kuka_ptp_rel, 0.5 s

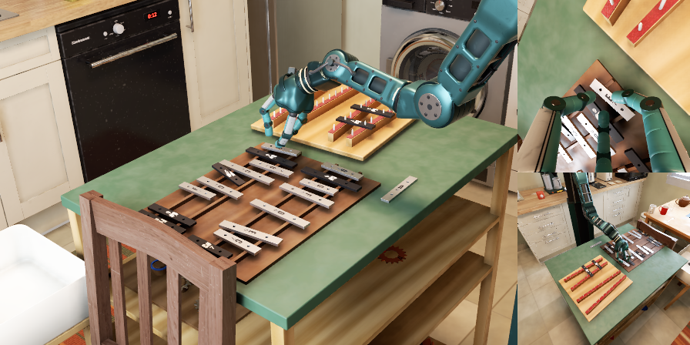R joints -16 22 75 -148 42 -36, 606 210 57, 29 24 -93, -72 -58 -37, 30, tips 0 -23 153, 20 12 152, -20 12 152. Torso joints 755. Base. Camera -758 879 802, 80 -36 -48, -43 -90 -5

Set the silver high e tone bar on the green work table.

PTP_REL {A1 -0.24, A2 0.10, A3 -3.23, A4 1.39, A5 -2.89, A6 -1.93}
GRIP(29.9)
